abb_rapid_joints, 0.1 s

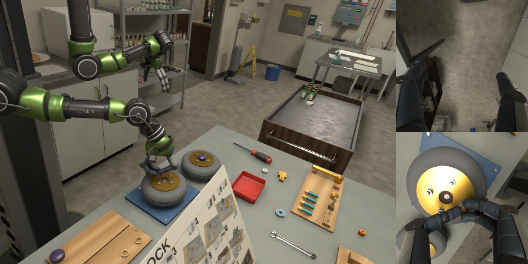R joints -39 14 74 -13 -50 -159, 507 106 78, 0 0 -100, -91 -40 0, 0, tips 0 -8 128, 12 10 131, -12 4 128. L joints 63 -8 118 -43 -111 -86, 167 551 193, 4 13 -99, -98 17 -1, 126, tips 0 75 145, 12 -74 147, -12 -74 147. Torso joints 845. Base. Camera 879 -457 648, -35 79 -50, 88 46 12
T_ROB_R: MoveAbsJ [-39.4,14.0,74.0,-13.2,-49.8,-159.3], vmax, fine, tool0;
T_ROB_R: g_MoveTo 0.0;
T_ROB_R: Set_thumb [0.0,-8.4,128.3];
T_ROB_R: Set_index [11.5,10.1,131.3];
T_ROB_R: Set_middle [-11.5,4.5,128.2];
T_ROB_L: MoveAbsJ [62.9,-7.5,118.3,-42.8,-110.6,-85.6], vmax, fine, tool0;
T_ROB_L: g_MoveTo 126.1;
T_ROB_L: Set_thumb [0.0,75.2,145.4];
T_ROB_L: Set_index [11.5,-74.1,146.5];
T_ROB_L: Set_middle [-11.5,-74.1,146.5];
Set_torso [844.7];
Set_base [0.0,0.0,0.0];

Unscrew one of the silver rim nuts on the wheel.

T_ROB_R: MoveAbsJ [-42.7,17.4,69.7,-31.6,-60.8,-125.4], vmax, fine, tool0;
T_ROB_R: g_MoveTo 7.1;
T_ROB_R: Set_thumb [0.0,-13.5,128.3];
T_ROB_R: Set_index [11.5,15.3,131.3];
T_ROB_R: Set_middle [-11.5,10.6,128.7];
Set_base [0.2,-0.1,0.0];
